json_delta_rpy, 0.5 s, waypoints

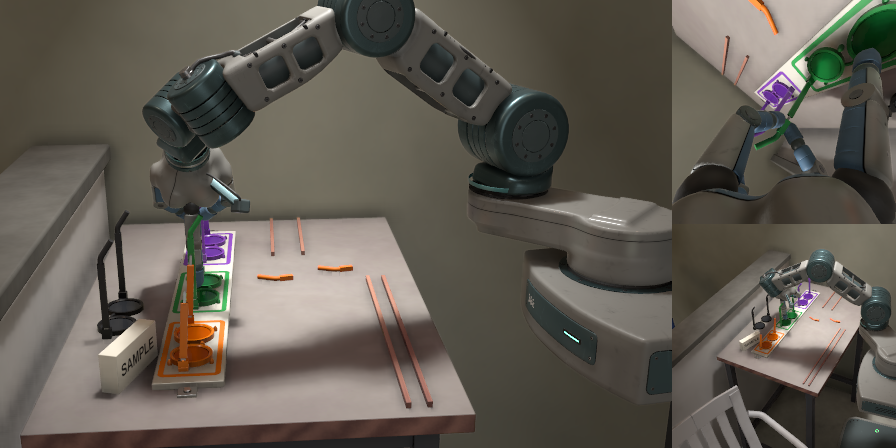R 574 -320 113, -9 -69 -72, 99 -13 0, 3, tips 0 -11 157, 112 0 149, 0 11 157, -110 0 150. Base. Camera 657 936 494, -22 -93 -31, -97 23 0

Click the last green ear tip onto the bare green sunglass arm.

{"arm": {"position": {"x": 0.3, "y": -0.1, "z": -6.8}, "rotation": {"roll": 0.4, "pitch": -0.1, "yaw": 0.0}, "grip": 0.00, "thumb": {"thumb_x": 0.0, "thumb_y": 8.0, "thumb_z": -4.0}, "index": {"index_x": -6.2, "index_y": 0.0, "index_z": 4.3}, "middle": {"middle_x": 0.0, "middle_y": -13.0, "middle_z": -7.0}, "ring": {"ring_x": 2.7, "ring_y": 0.0, "ring_z": 1.8}}, "base": {"forward": -0.1, "left": 0.0, "turn_left": 0.0}}
